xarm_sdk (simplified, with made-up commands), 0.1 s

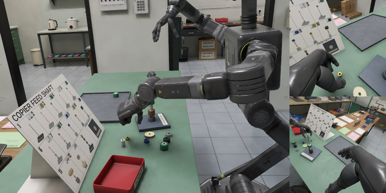R 375 -192 338, -16 39 -91, 92 39 0, 96, tips 15 -12 123, 21 106 124, 4 106 125, -13 107 122, -28 104 102. L 519 275 86, -5 -42 -91, -99 13 -1, 26, tips 15 -19 124, 15 -75 125, 6 -43 74, -10 -41 66, -21 -39 59. Base. Camera 364 1199 540, 10 -93 -35, -99 -8 -6
right.set_servo_cartesian([374.9, -192.2, 337.9, 179.9, -24.8, 113.3])
right.set_gripper_position(850)
right.move_thumb(15.0, -12.0, 123.1)
right.move_index(21.1, 105.7, 124.2)
right.move_middle(4.0, 106.3, 125.3)
right.move_ring(-12.5, 106.7, 121.6)
right.move_little(-28.1, 104.4, 102.2)
left.set_servo_cartesian([519.0, 274.8, 86.3, -179.6, -24.8, -97.6])
left.set_gripper_position(229)
left.move_thumb(14.8, -18.5, 124.4)
left.move_index(15.3, -75.3, 125.1)
left.move_middle(6.1, -43.5, 74.0)
left.move_ring(-9.9, -40.6, 66.4)
left.move_little(-21.1, -38.7, 59.4)
base.move(0.0, 0.0, 0.0)

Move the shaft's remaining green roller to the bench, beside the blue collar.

right.set_servo_cartesian([374.8, -192.4, 337.9, 179.9, -24.8, 113.3])
left.set_servo_cartesian([490.8, 230.1, 101.1, -179.8, -24.9, -97.6])
left.set_gripper_position(232)
left.move_thumb(14.9, -18.6, 124.3)
left.move_index(15.2, -75.6, 125.1)
left.move_middle(6.0, -43.5, 74.1)
left.move_ring(-9.9, -40.6, 66.5)
left.move_little(-20.9, -38.6, 59.3)
base.move(0.0, 0.1, 0.0)
